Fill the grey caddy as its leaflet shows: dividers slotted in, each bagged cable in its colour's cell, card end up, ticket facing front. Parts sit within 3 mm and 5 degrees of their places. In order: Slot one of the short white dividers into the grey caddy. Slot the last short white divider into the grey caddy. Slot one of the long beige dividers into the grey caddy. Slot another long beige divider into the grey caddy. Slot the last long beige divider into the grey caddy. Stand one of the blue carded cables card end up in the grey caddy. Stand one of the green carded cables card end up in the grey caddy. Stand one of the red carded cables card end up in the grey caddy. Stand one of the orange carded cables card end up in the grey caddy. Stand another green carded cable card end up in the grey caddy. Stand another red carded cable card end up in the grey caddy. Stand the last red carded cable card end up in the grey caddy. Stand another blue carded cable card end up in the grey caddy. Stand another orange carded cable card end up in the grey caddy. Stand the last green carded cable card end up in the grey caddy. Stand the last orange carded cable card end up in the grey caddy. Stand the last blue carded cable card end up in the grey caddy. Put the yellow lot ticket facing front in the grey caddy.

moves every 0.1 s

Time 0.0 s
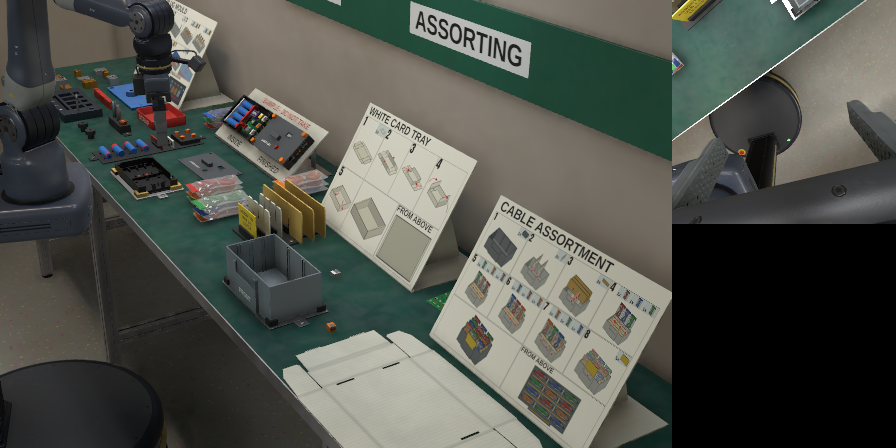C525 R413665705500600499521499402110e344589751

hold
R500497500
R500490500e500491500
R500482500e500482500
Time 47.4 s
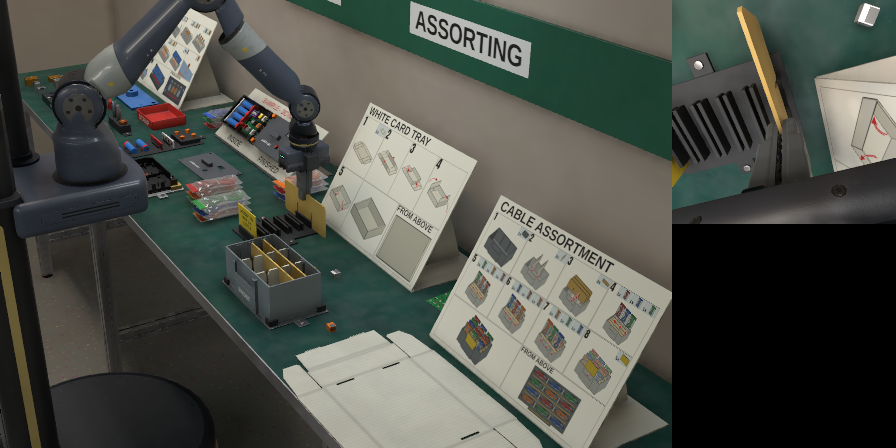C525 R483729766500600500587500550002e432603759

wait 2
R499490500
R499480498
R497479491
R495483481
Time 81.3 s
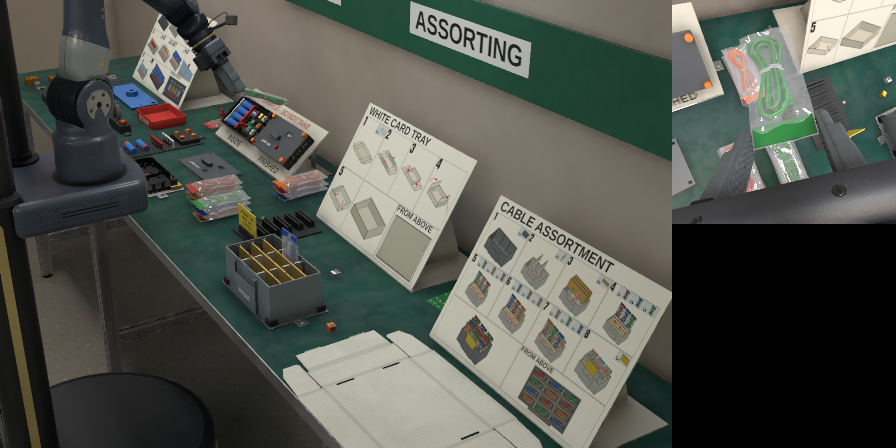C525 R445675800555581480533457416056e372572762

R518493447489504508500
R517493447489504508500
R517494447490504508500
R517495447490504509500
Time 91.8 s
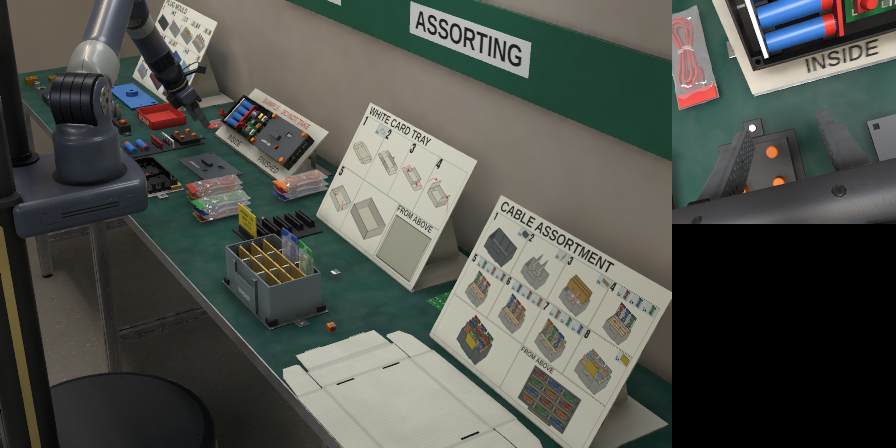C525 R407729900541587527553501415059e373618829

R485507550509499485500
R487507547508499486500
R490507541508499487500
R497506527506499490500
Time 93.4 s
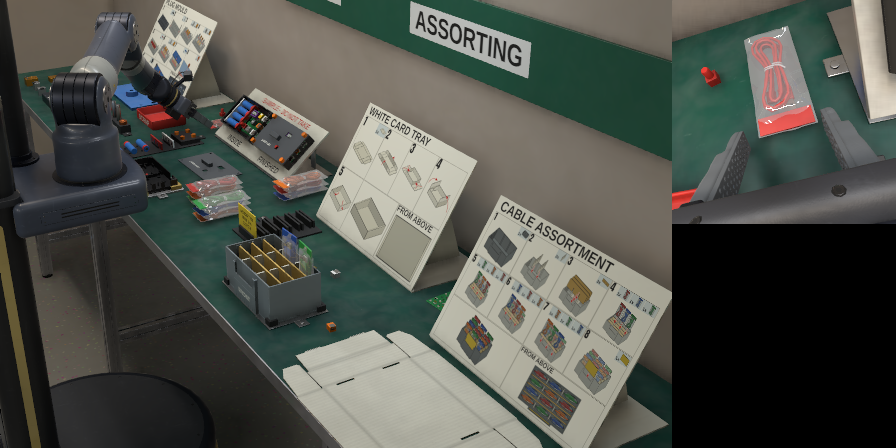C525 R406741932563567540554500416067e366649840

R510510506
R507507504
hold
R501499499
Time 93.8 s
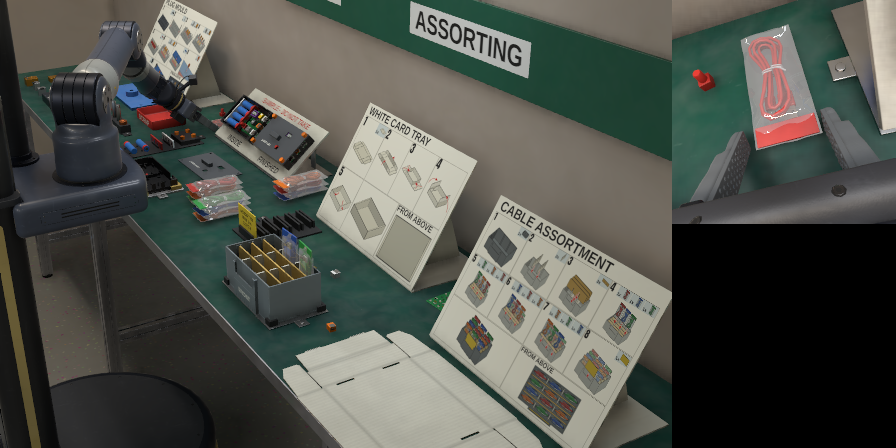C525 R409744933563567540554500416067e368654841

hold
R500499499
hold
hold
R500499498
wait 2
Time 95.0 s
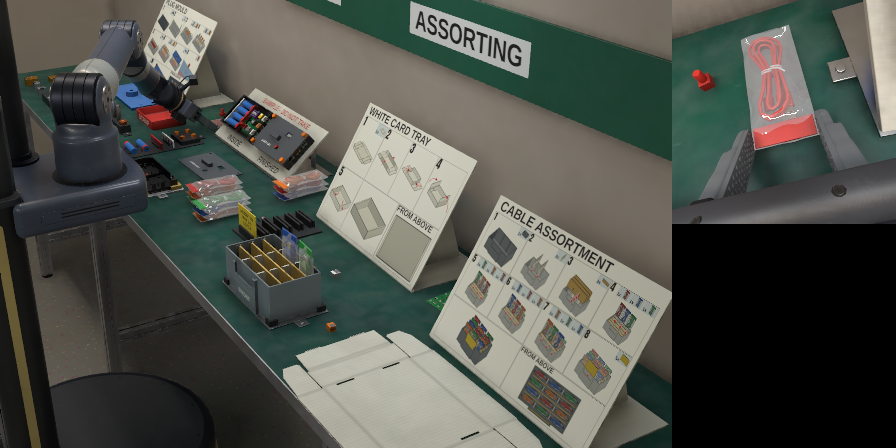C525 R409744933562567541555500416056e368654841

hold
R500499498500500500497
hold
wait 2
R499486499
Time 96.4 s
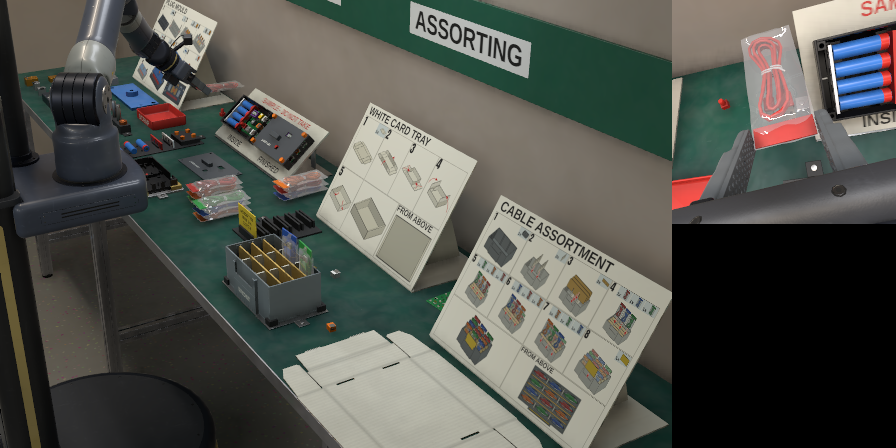C525 R407709916558570541558499419056e368613827

R504471453497498502500
R506474451497498502500
R507478449497497503500
R508481449497497503500
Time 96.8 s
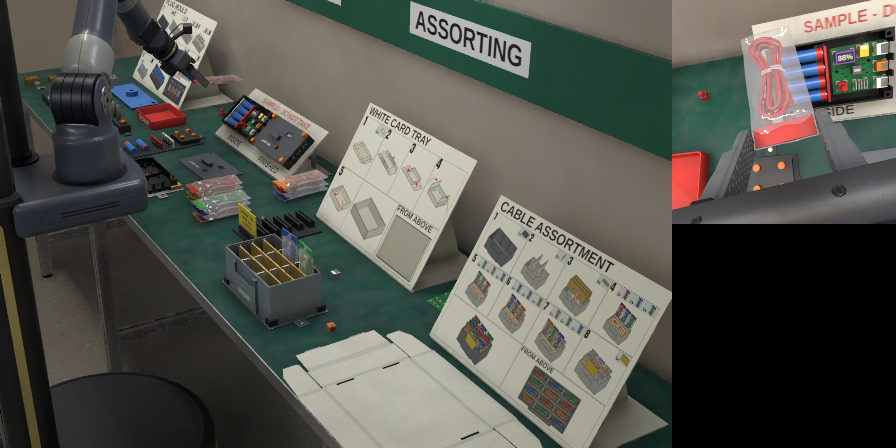C525 R409698895554574540562498421056e370595812

R510483448496498503500
R511486447496498503500
R512488447496498504500
R512489446495498504500
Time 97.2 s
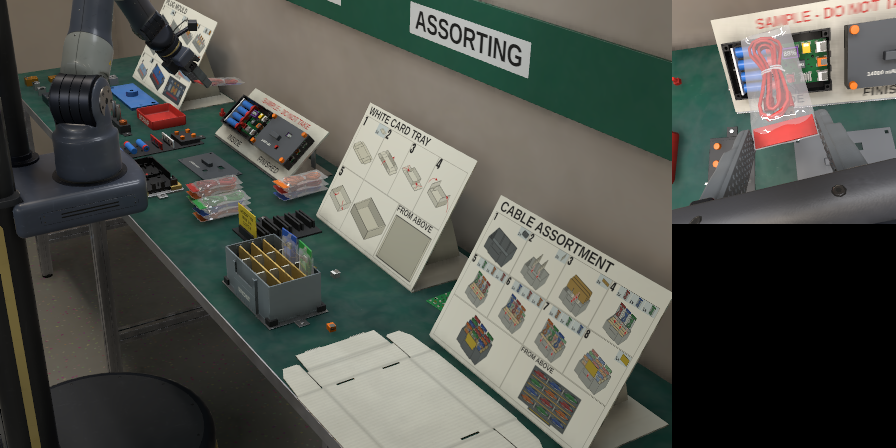C525 R413692873549578538565497424056e372583795

R513491447495498504500
R513492447495499504500
R514493447495499505500
R515494446494499505500
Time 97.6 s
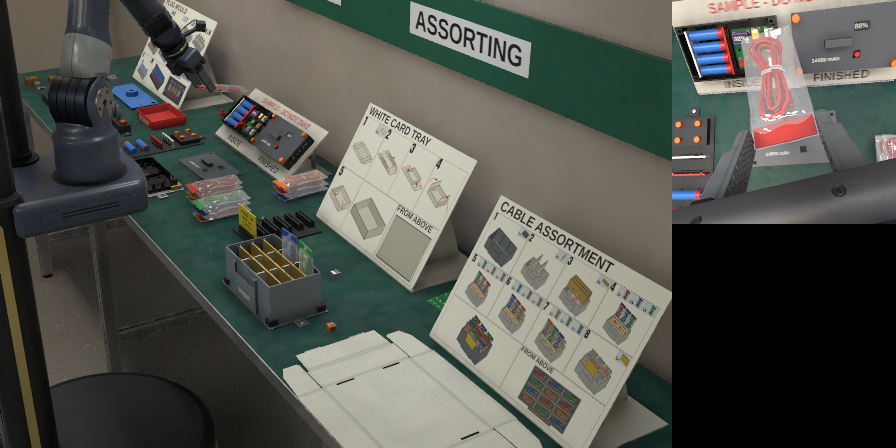C525 R419688850543584534567496426056e373576778

R516496446494500505500
R515497446494500506500
R516497446494500506500
R516497448493501506500
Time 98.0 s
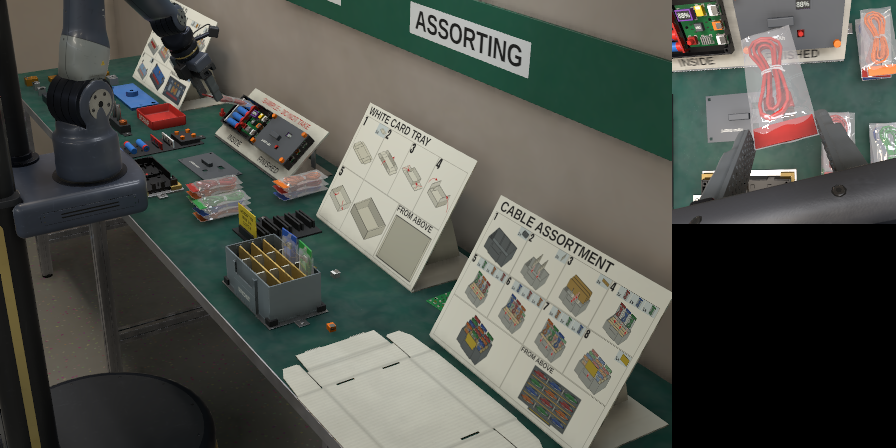C525 R425687826535590527568495427056e372572763

R516498448493501507500
R517499447493501507500
R518500447493502507500
R518500446492502508500
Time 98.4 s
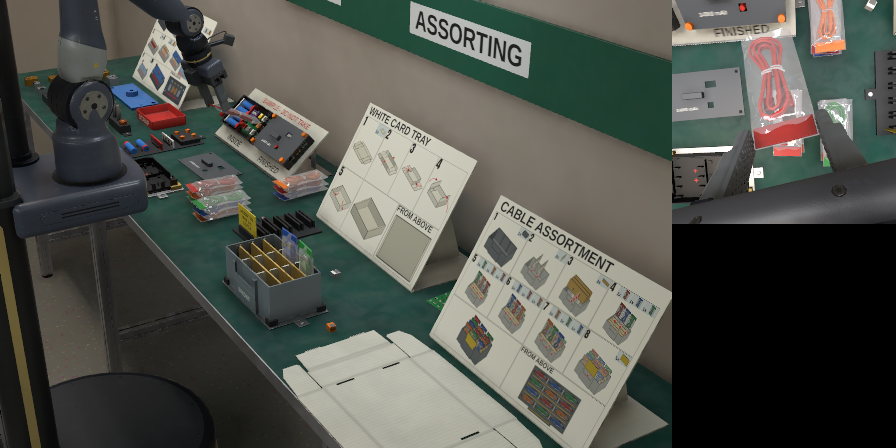C525 R432686804525595517567496426056e370571756

R518500446492502509500
R519501447492503509500
R519501448491503509500
R519501447491503510500
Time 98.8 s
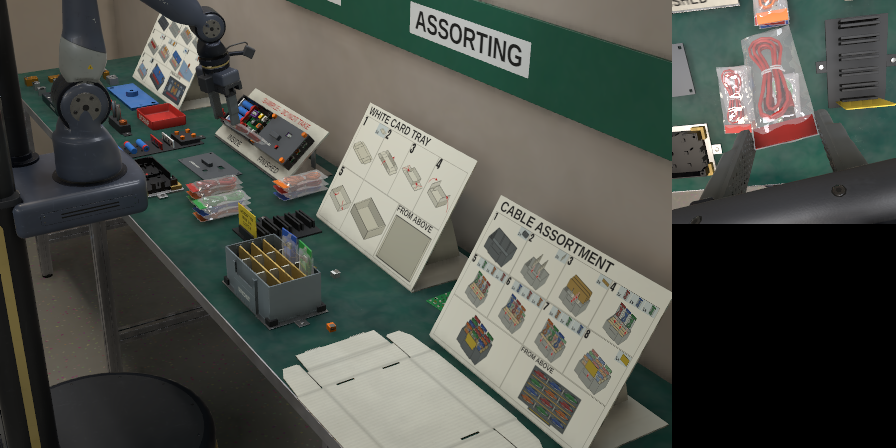C525 R438686783514599508566497425056e374572755

R519502446491503510500
R520502447491503511500
R520502447490503511500
R520502447490503511500
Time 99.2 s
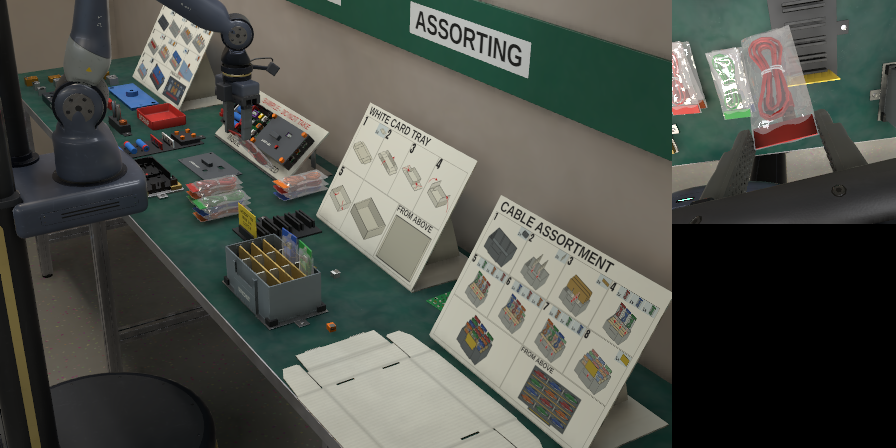C525 R447687757495600494563498422056e386574753

R519502447490503512500
R520502446490503513500
R520502448490503513500
R520502448490503513500
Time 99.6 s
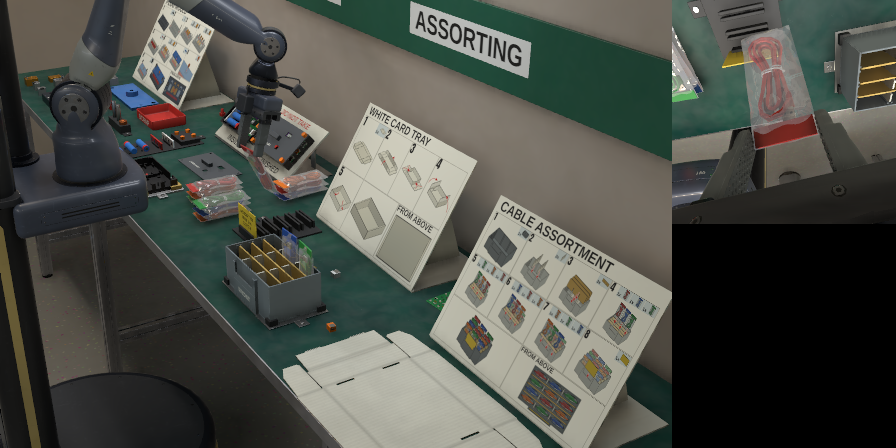C525 R454688738479596484560500420056e402580748

R521502447490503513500
R521502447489503513500
R520502449489502514500
R518501453490501514500
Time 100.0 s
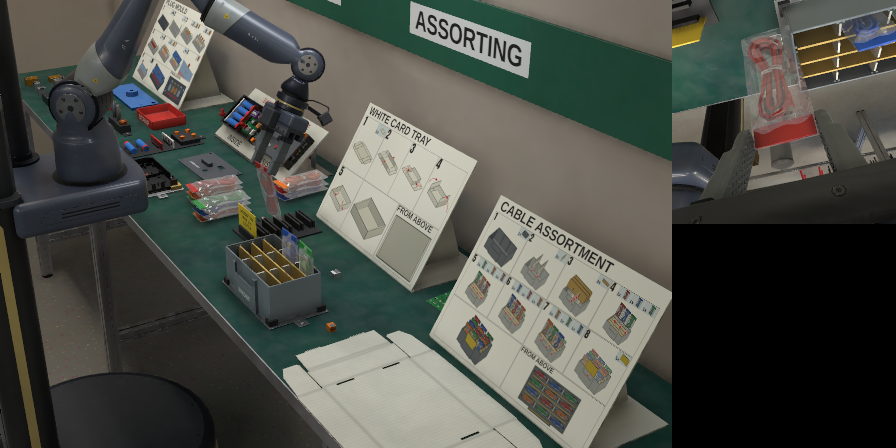C525 R463689712456585471556500417056e420592741

R516501460490501513500
R510502474492500509500
R504504487495500506500
R501502495497500503500
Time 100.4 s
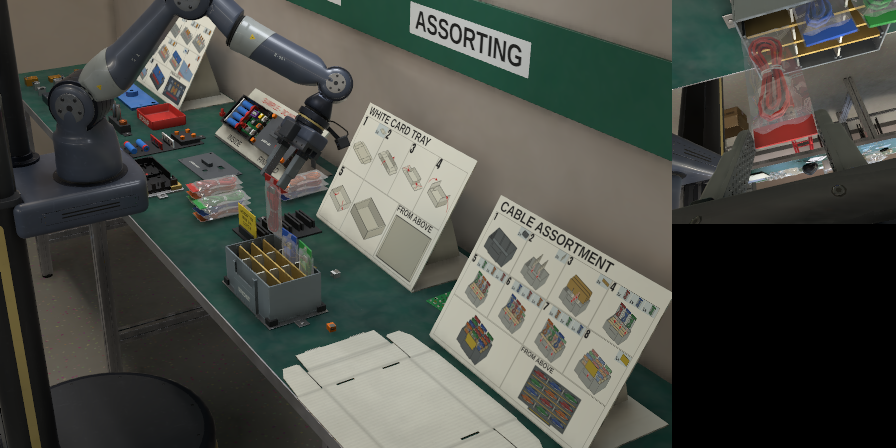C525 R468690700444575464555501416056e430602736

hold
hold
hold
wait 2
R499500501
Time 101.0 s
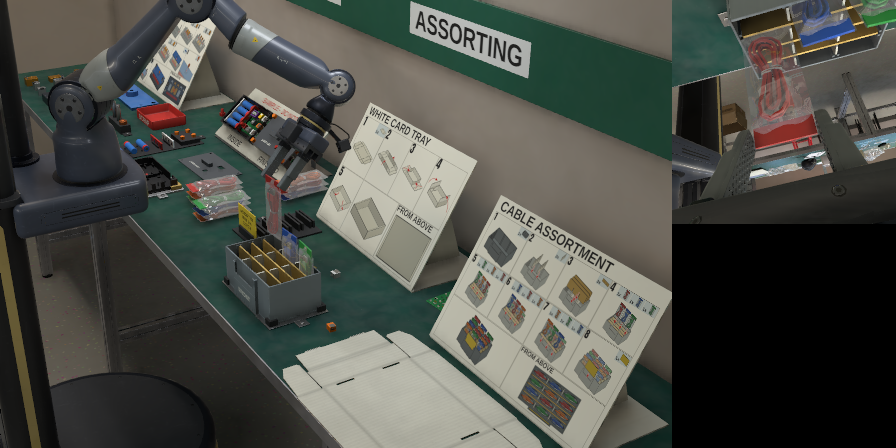C525 R468690700443574463555500416056e431603736

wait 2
R499499500
hold
R499500500
R500504501
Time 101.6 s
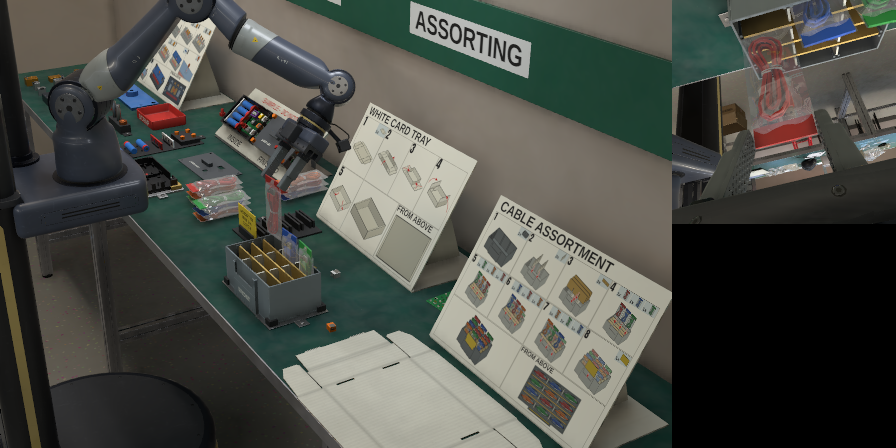C525 R468691700443574463555500416056e431603737

R500509501500499499500
R500514501
R499518501
R498523501499500499500
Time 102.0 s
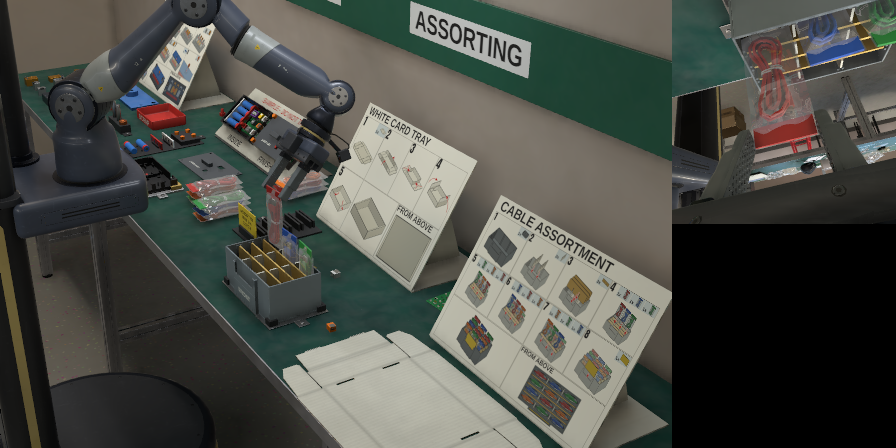C525 R468698700444574462555499417056e433605736

R498527502
R499527502499500499500
R499524501
R499520500
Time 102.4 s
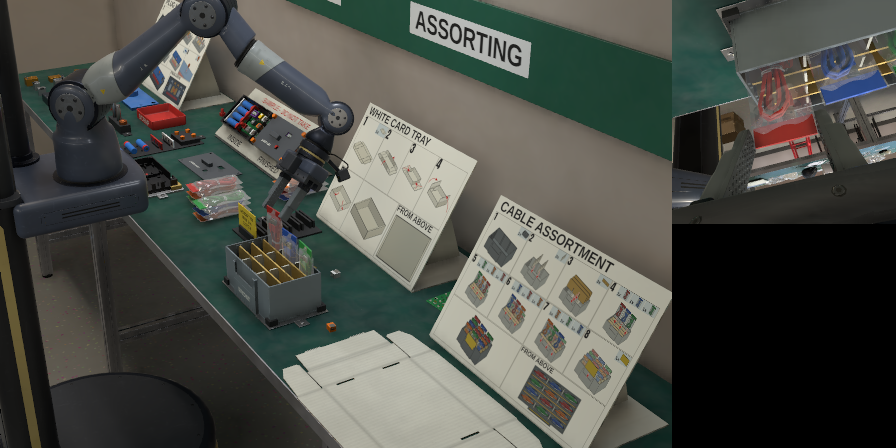C525 R468709701445574461555498417056e437610736

R499516500
R499511500
R499507500
R499503500
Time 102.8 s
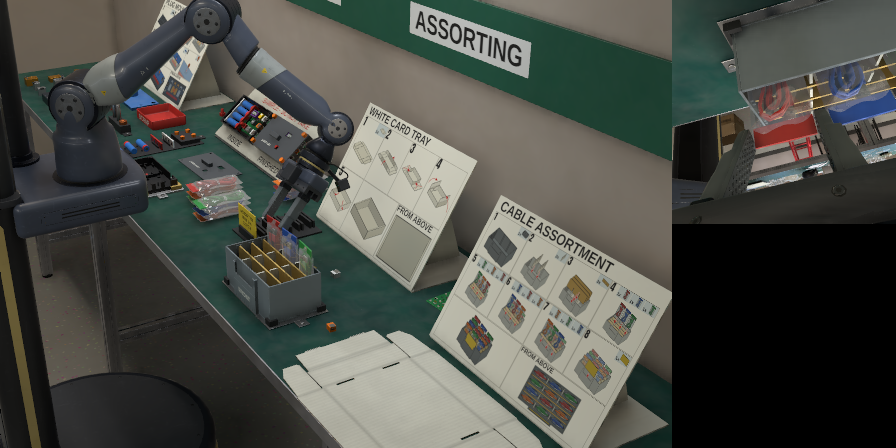C525 R468714701445574461555498417056e439614736

hold
hold
R499499500500500500503
hold
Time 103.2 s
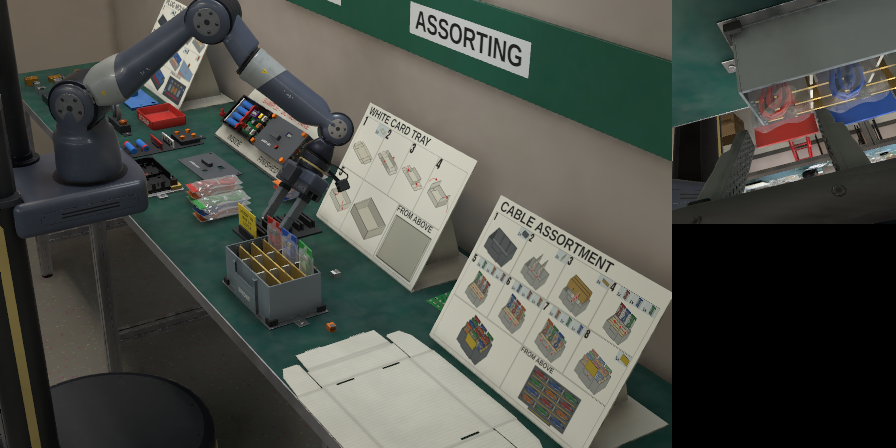C525 R468714701445574461555498417059e439614736

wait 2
R499498500
R499491500
R499483500
R499478500
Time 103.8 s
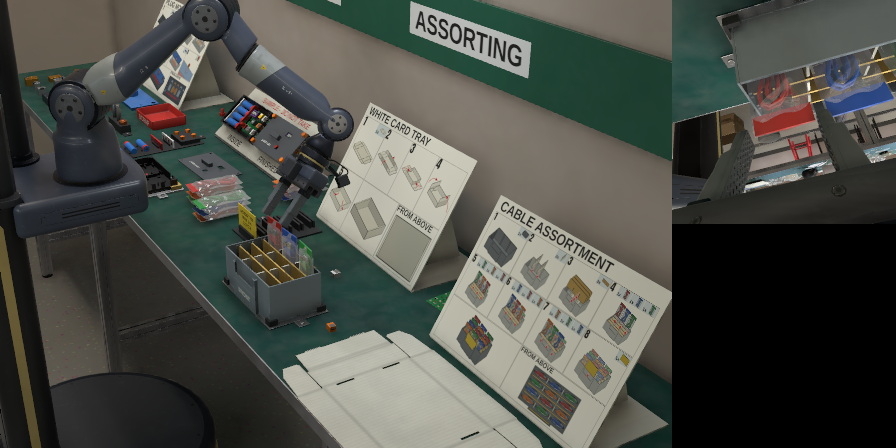C525 R468710701445574461555498417059e437612736

R499477500
R499478500
R499481500
R499489500
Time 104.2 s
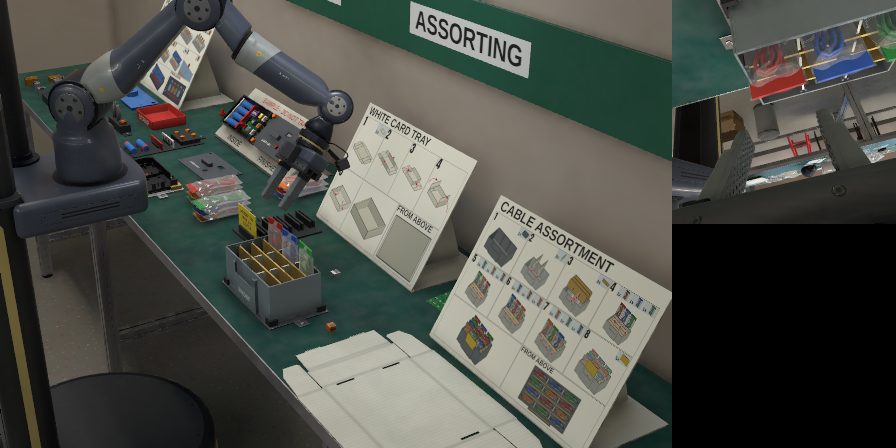C525 R468701701445574461555498417059e434607737

R499496500
hold
hold
hold
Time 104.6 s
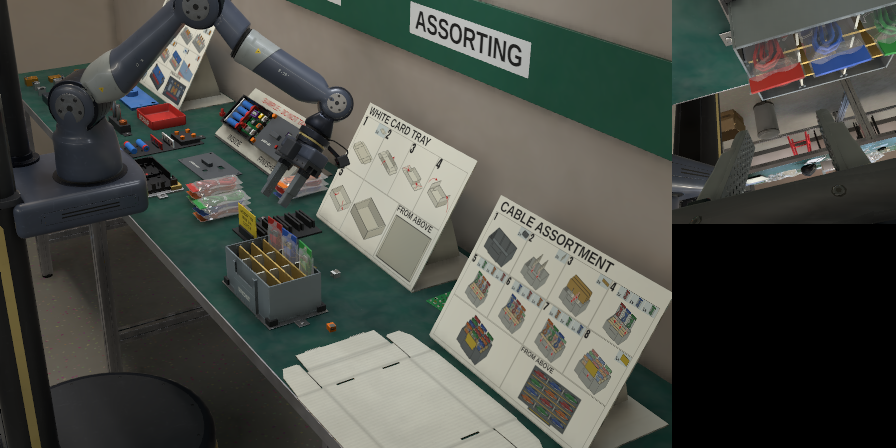C525 R468700701445574461555498417059e434606737

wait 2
B500498500
B498493500
B496484500
B495476500
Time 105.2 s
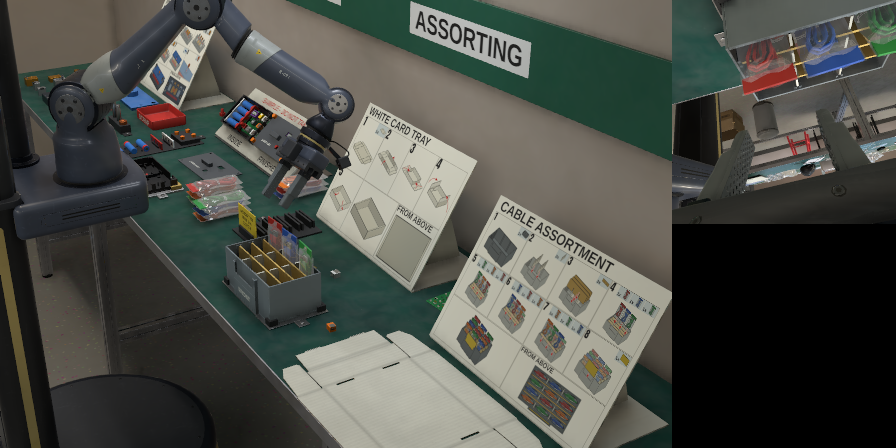C525 R469700699445574461555498417059e435606733

B494468501
B492461501
B490454500
B489447500
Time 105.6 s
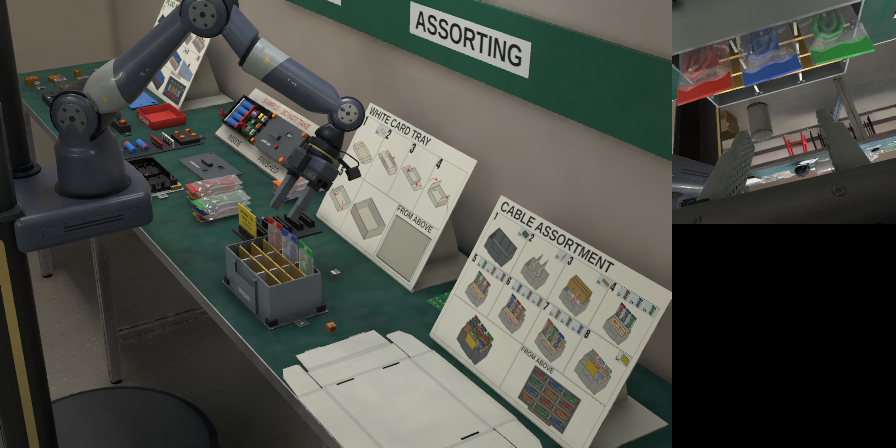C525 R474700682445574461556498417059e440606717

B488444501
R500499500 B487439501
B486435501
B486433501
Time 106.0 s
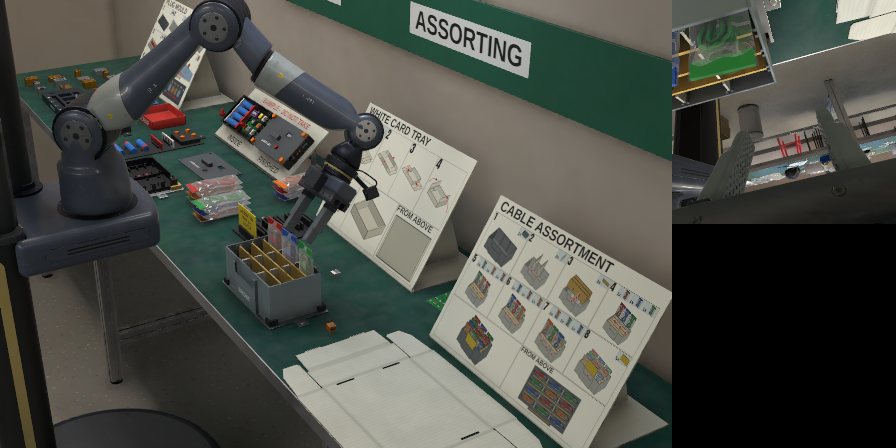C525 R483700656445574461556498417059e448606692

B486432500
B486430500
B486433501
B486435501
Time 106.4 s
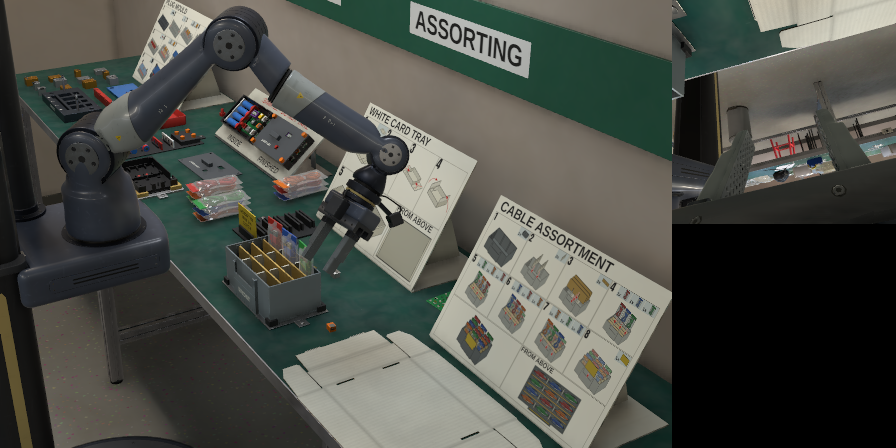C525 R492700627445574461556498417059e457606663

B486437501
B488441501
B489446501
B490451500
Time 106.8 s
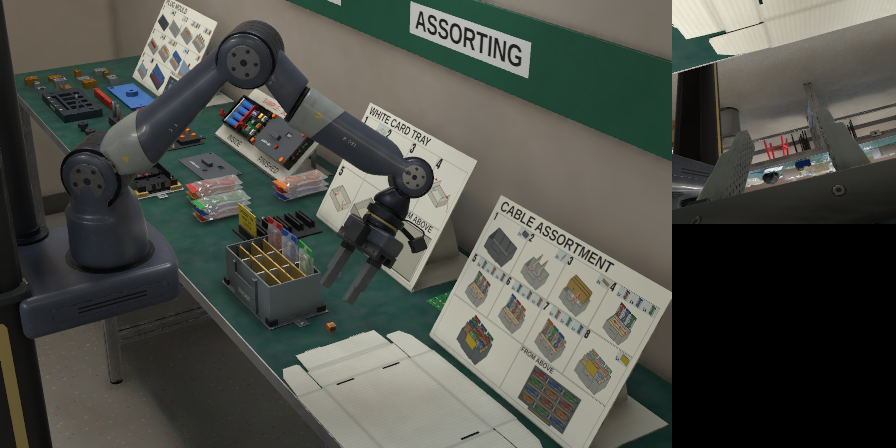C525 R500700602445574461556498417059e465606638

B491458500
B492464500
B494472500
B496481500
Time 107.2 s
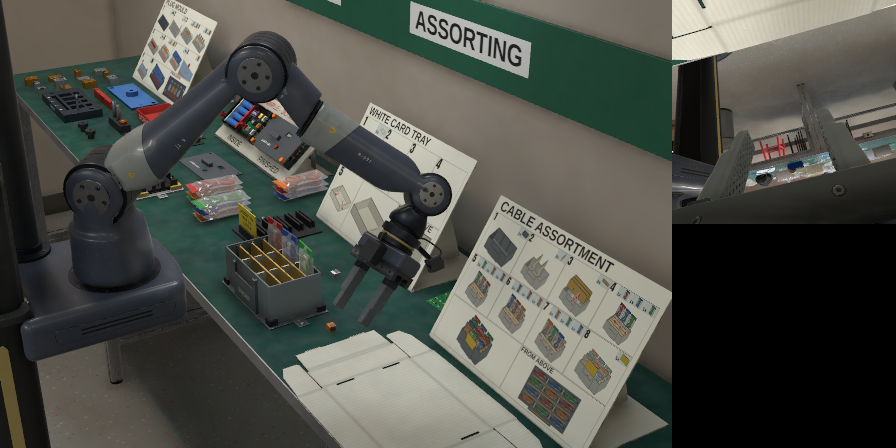C525 R505700586445574461556498417059e470606622

B498489501
hold
hold
hold
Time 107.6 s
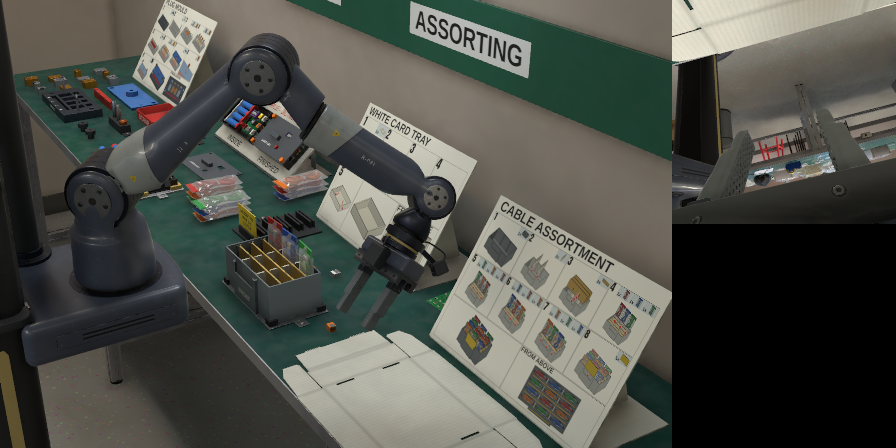C525 R506700584445574461556498417059e471606620

hold
R497498509501500498508
R495496520503500496500
R493497534504500494500
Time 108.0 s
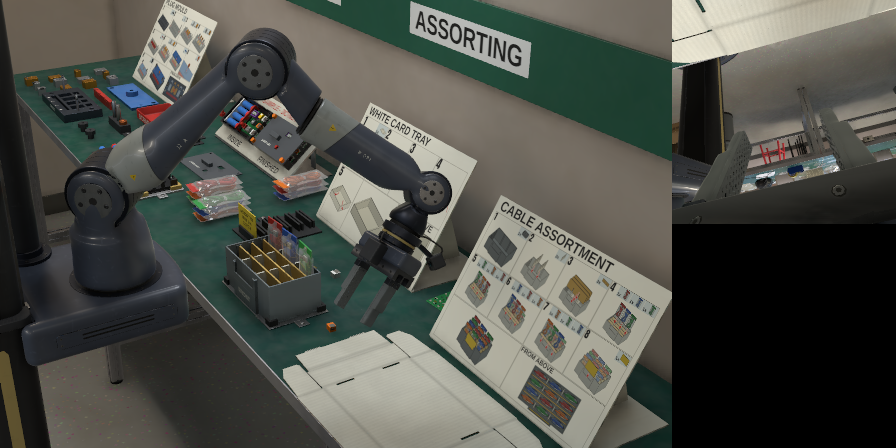C525 R506700588448576462556498417067e469604622

R490500546504501492500
R488502553505501492500
R488503552505501492500
R489503553505501492500
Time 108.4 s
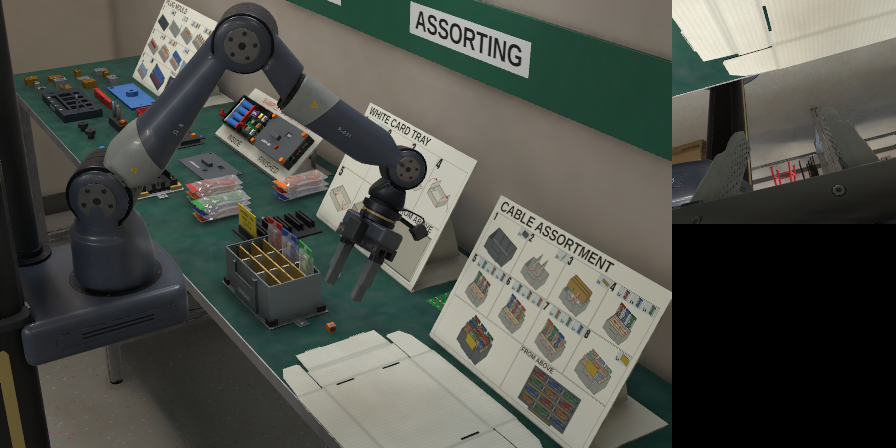C525 R502701610457584468555496417067e463596631

R489503554505501491500
R489504554506501491500
R488504553506501491500
R488505553506501491500
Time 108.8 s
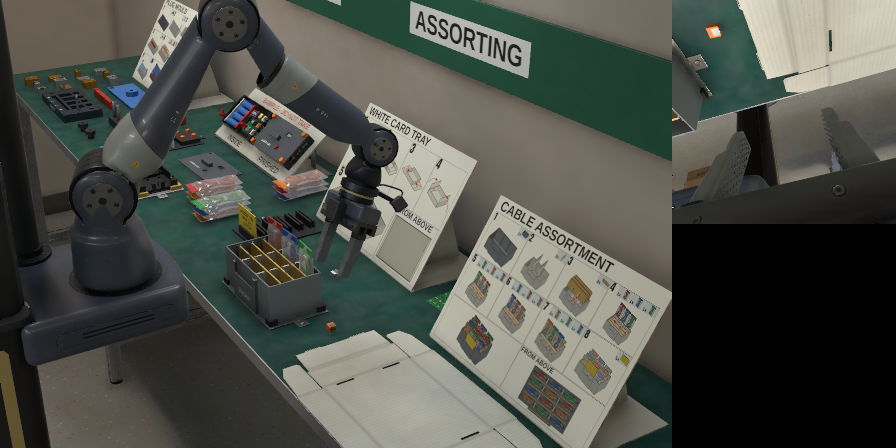C525 R497702633469591474554495416067e455590640

R488505554506501491500
R489505553506501490500
R489506552506501490500
R489506551506500490500
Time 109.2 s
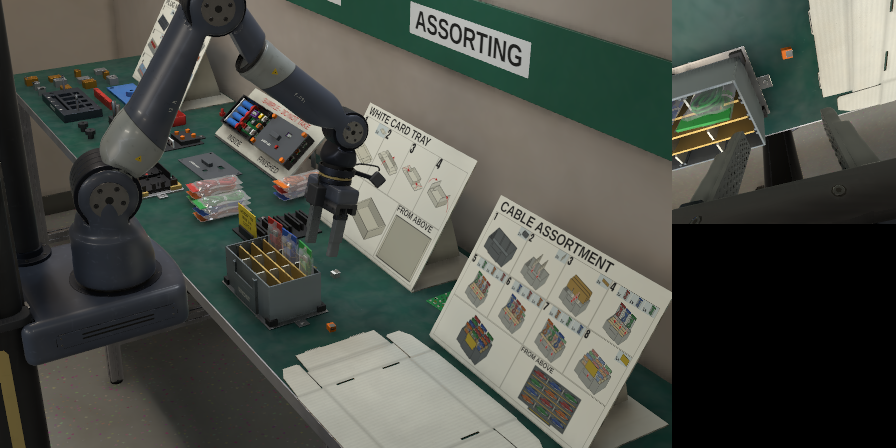C525 R493705657482597482552494415067e448586649

R489506553506500490500
R488506553506501490500
R488507552507501490500
R488507552507500490500
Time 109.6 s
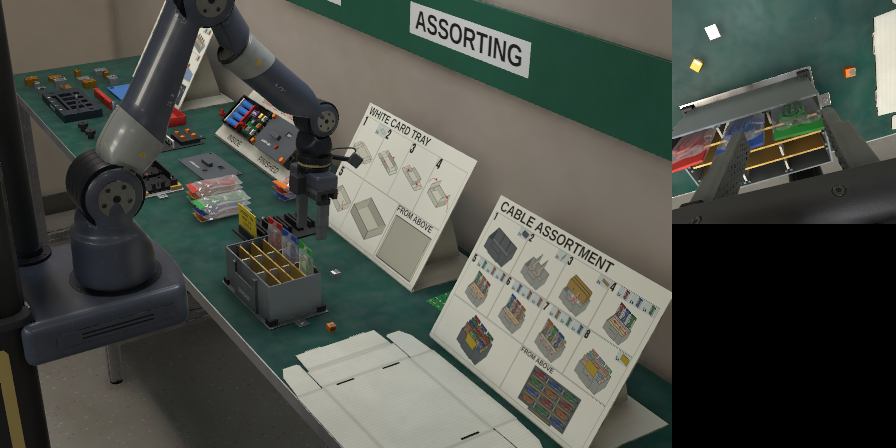C525 R489708678496599489551493414067e442585658

R488507551507500490500
R488508552507500489500
R488508551507500489500
R488508552508500490500
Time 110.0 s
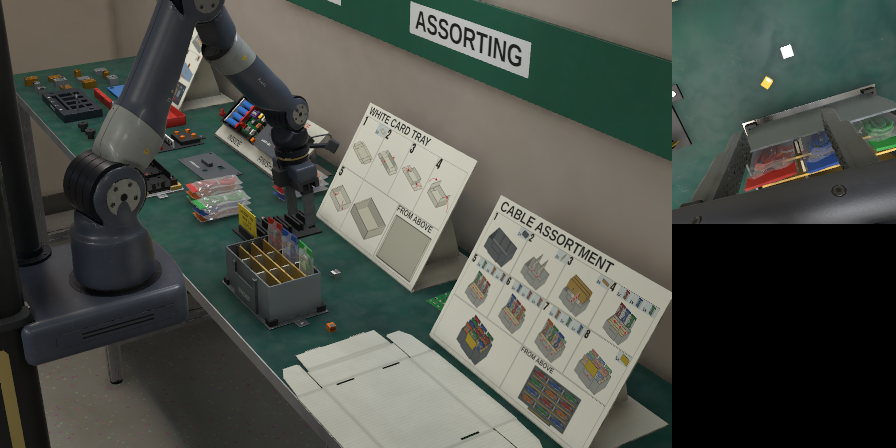C525 R483711704514599500550493413067e437587668

R488508552508499490500
R488508551507499490500
R487509551507500490500
R487509551508500490500
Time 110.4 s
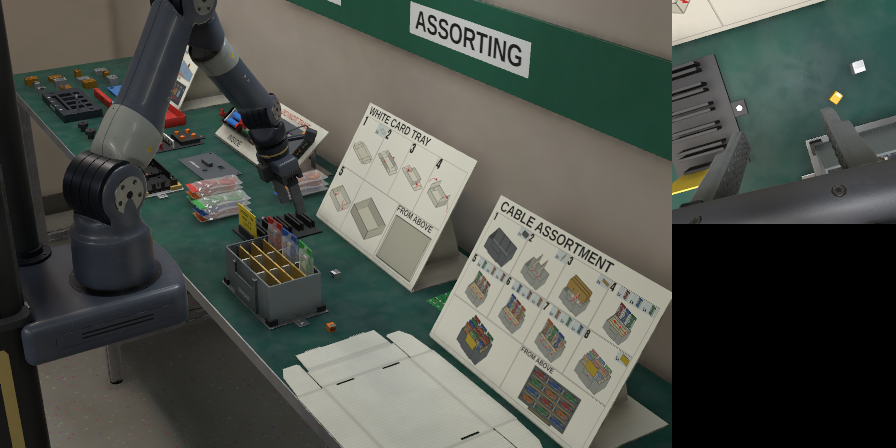C525 R478715727528595510549494413067e432591680

R486509551508499490500
R486508551507500490500
R486508550507500490500
R485508550507500491500
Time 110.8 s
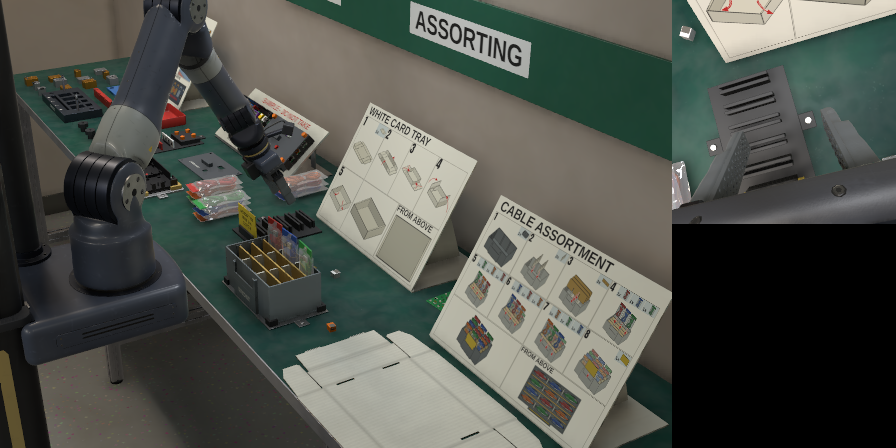C525 R471720750542588520549496413067e426599693

R485507550507500491500
R486507551507500491500
R486507550507499491500
R485507549507499491500
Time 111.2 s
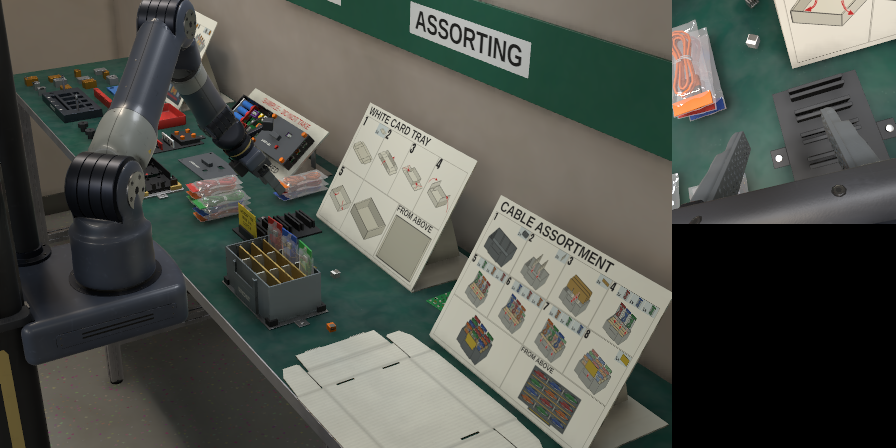C525 R465723773553580528549498413067e419610705

R485507550507500491500
R486506548506500492500
R488506543505500493500
R495506531504500494500
